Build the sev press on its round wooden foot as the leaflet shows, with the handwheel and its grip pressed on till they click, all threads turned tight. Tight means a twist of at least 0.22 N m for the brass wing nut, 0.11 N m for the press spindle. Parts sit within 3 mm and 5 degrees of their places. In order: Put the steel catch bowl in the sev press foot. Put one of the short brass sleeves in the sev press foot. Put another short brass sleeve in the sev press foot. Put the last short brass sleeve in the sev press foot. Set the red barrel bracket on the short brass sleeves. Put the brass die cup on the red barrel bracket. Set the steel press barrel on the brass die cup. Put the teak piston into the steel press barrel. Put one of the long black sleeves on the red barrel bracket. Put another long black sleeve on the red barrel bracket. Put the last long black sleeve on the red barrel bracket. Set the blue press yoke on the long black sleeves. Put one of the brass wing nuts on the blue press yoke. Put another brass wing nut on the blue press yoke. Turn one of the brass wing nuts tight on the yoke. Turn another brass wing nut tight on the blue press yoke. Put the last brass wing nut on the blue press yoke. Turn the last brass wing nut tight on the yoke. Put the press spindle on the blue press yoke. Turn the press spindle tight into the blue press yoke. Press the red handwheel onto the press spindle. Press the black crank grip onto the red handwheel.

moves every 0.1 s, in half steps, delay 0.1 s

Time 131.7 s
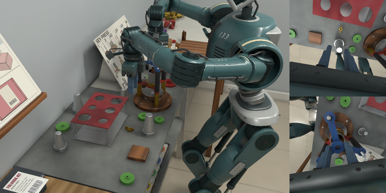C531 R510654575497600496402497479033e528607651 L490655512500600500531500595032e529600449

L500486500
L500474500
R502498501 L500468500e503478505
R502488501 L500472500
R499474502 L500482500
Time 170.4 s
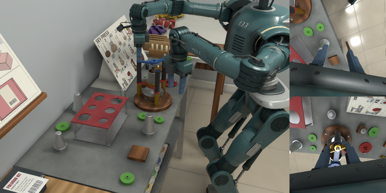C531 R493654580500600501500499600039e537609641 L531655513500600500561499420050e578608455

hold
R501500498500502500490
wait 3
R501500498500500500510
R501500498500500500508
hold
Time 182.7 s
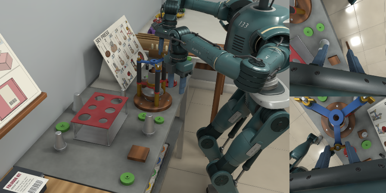C531 R523652587490599489421499561039e544609666 L531655513500600500561500420050e578608455

R500504500500500500513
hold
hold
hold
R500498500505500497500
R500494500510500492500
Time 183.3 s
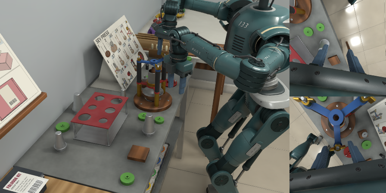C531 R523653587490599489421499561052e544609666 L531655513500600500561500420050e578608455

R500492500514500487500
R500494500516500488500
R506496510511500490500
R517496523505500495500
R511496536
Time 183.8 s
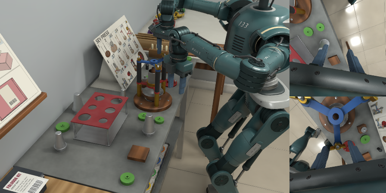C531 R523651587500600500421500561052e541607660 L531655513500600500561500420050e578608455

R491494543e516494535
R479494532
R484496506
R491500479500498500500
R494500461500494500500
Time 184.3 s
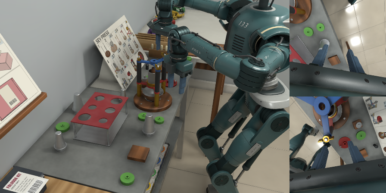C531 R522650595500600501421500561052e544606666 L531655513500600500561500420050e578608455

R487500455500492500500
R471500459500492500500
R459500477500490500500
R451500504499490502500
R462500527498492501500
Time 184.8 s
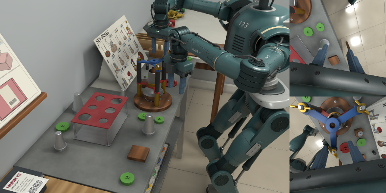C531 R516650586501600502416500554052e540606656 L531655513500600500561500420050e578608455

R480500542499492502500
R506502547500490500500
R527502540500490500500
R539500523502490501500e513498530
R547500496500490500500e506492510
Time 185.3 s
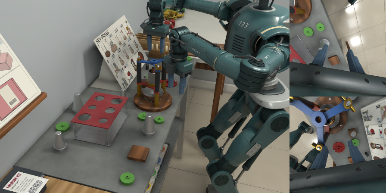C531 R514650595500600501412500547052e543608664 L531655513500600500561500420050e578608455

R539500471500490500500
R519500453501490498500
R495500447501490498500
R475500452500490500500
R460500471500490500500
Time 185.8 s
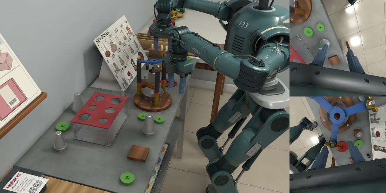C531 R520650588500600501408500539052e541607659 L531655513500600499561499420050e578608455

R451500497500492500500
R459500522498492499500
R477502541499490502500
R500502548499490502500
R522500543500490500500
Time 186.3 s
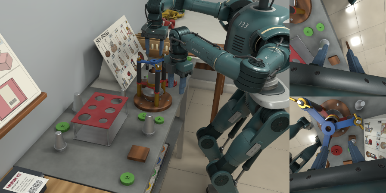C531 R511650588500600501405500530052e540607657 L531655513500600500561500420050e578608455

R537500526500490500500e514496535
R546500498500490500500
R540500473500492500500
R524500457501490498500
R501500449501490498500
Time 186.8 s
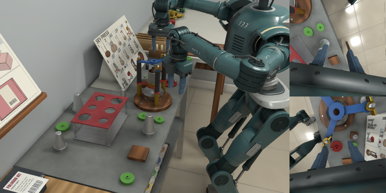C531 R519650592500600501402499522051e542607663 L531655513500600500561499420050e578608455

R481500447500490500500
R466502464500490500500
R454502494500492500500
R457500522500492500500
R471500540499492502500
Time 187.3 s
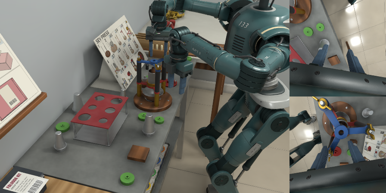C531 R514651582501600501401500512052e539607652 L531655513500600500561500420050e578608455

R494500546499490502500
R517500546499490502500e515498545
R534500530500490500500e515494539
R545500504500490500500
R543500478501490498500
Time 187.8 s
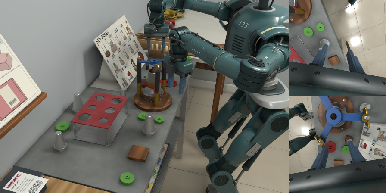C531 R514651593500600501400500503051e542608662 L531655513500600500561499420050e578608455

R530502458501490498500
R509502449500490500500
R488500445500490500500
R469500461500492500500
R455500490500492500500
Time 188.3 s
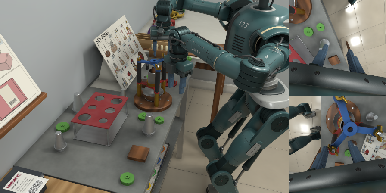C531 R519651582500600501400500493052e539607654 L531655513500600500561499420050e578608455

R456500517500490500500
R468500535500490500500
R488500544499492502500
R509502550499492502500
R528502534500490500500
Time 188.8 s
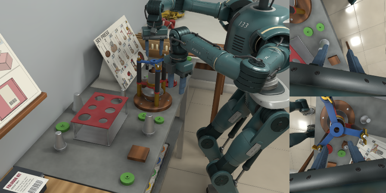C531 R511651586500600501401500485052e540608655 L531655513500600500561500420050e578608455

R543500503500490500500e506494516
R538500487500492500500
R521500491
R515502500
R523504506
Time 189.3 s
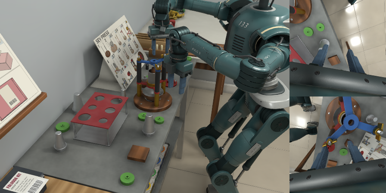C531 R518651589500600501402500478051e541608660 L531655513500600500561500420050e578608455

R527508501
R517512484
R508512479
R503506488
hold
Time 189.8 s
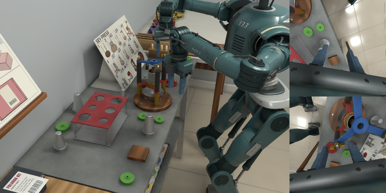C531 R523653587500600501402500478052e541609660 L531655513500600500561500420050e578608455

hold
hold
R498502499500490500500
R498502499500480500479
hold
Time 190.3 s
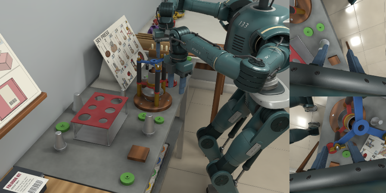C531 R523654587500600501403500475052e541610659 L531655513500600500561500420050e578608455

R500500500502496501500
hold
R498500499500506500500
R500500500500534500500
R500500500500566500490
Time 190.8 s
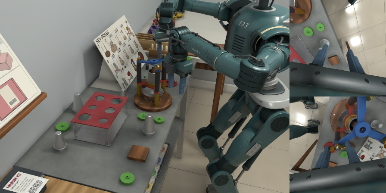C531 R523654587500600501404501471039e541610659 L531655513500600500561500420050e578608455

R498500499500582500500e502488501
R498500499500584500500
R498500499500580500500
R498500499500578500500
R498500499500578500500
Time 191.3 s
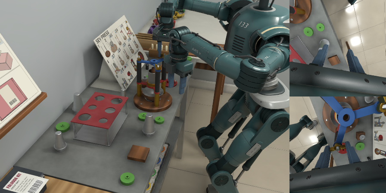C531 R523654587500600501408500540039e541608659 L531655513500600500561500420050e578608455

R498500499500574500500
R498500499500548500500e501490498
hold
hold
hold
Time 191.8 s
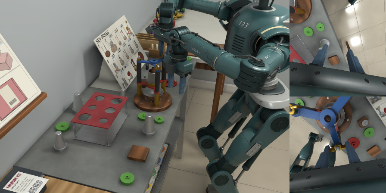C531 R523654587500600501437499578039e541607659 L531655513500600500561500420050e578608455

R500500500500504500511
hold
hold
hold
R500498500
